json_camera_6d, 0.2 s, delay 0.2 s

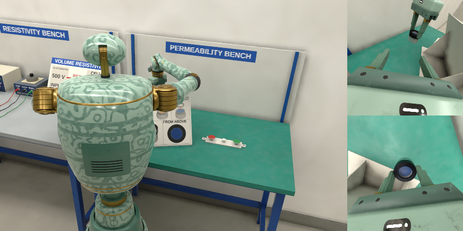R -96 -126 1888, -3 88 48, 67 -34 66, 57. L -290 -137 1861, 89 17 42, 30 47 -83, 80. Base. Camera 976, 3 -88 -48
{"right": {"position": [-0.096, -0.126, 1.888], "rotation": [-0.740, -0.341, 0.580, 0.672, -0.341, 0.657], "gripper": 0.057}, "left": {"position": [-0.290, -0.137, 1.861], "rotation": [0.339, -0.866, -0.368, 0.304, 0.471, -0.828], "gripper": 0.080}, "base": [0.000, 0.000, 0.000]}

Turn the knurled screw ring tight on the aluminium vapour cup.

{"right": {"position": [0.003, -0.100, 1.900], "rotation": [-0.728, -0.343, 0.594, 0.686, -0.335, 0.646], "gripper": 0.046}, "left": {"position": [-0.290, -0.137, 1.861], "rotation": [0.339, -0.866, -0.368, 0.304, 0.471, -0.828], "gripper": 0.080}, "base": [0.000, 0.000, 0.000]}
